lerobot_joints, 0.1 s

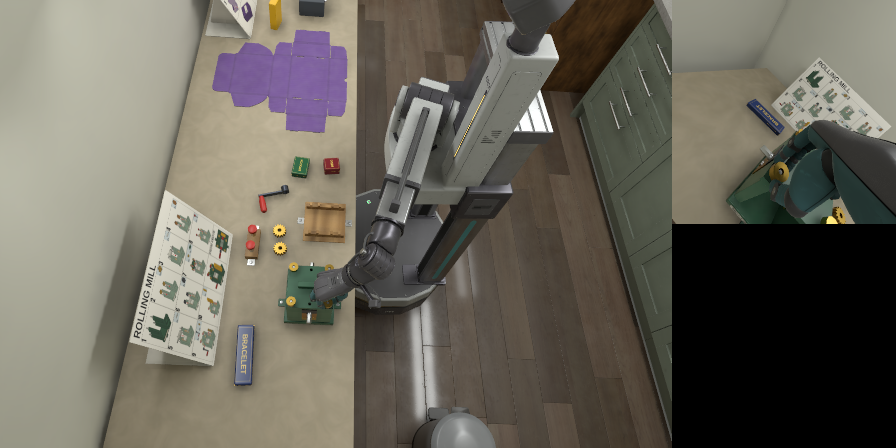R joints -69 95 95 -32 -78 64, 354 571 177, -1 1 -100, 99 13 -1, 18, tips 15 31 121, 24 64 123, 6 64 122, -9 29 69, -16 30 59. Torso joints 704. Base. Camera 420 961 1370, -7 -47 -88, -100 3 6
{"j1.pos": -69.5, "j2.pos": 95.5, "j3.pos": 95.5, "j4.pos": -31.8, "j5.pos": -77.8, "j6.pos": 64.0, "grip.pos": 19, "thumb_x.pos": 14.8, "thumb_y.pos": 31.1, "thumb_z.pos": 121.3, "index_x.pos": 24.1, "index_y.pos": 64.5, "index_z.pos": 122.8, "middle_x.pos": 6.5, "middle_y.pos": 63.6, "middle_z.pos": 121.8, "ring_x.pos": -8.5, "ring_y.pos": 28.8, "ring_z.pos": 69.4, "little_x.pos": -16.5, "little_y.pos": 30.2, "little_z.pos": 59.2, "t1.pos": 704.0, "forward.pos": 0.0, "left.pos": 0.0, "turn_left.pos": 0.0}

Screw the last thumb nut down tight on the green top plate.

{"j1.pos": -71.5, "j2.pos": 94.9, "j3.pos": 148.9, "j4.pos": -36.7, "j5.pos": -95.5, "j6.pos": 89.4, "grip.pos": 4, "thumb_x.pos": 15.8, "thumb_y.pos": 40.1, "thumb_z.pos": 118.3, "index_x.pos": 23.1, "index_y.pos": 60.5, "index_z.pos": 121.8, "middle_x.pos": 6.5, "middle_y.pos": 60.6, "middle_z.pos": 120.8, "ring_x.pos": -8.5, "ring_y.pos": 28.2, "ring_z.pos": 66.6, "little_x.pos": -16.3, "little_y.pos": 30.1, "little_z.pos": 58.8, "t1.pos": 704.0, "forward.pos": 0.1, "left.pos": 0.1, "turn_left.pos": 0.0}
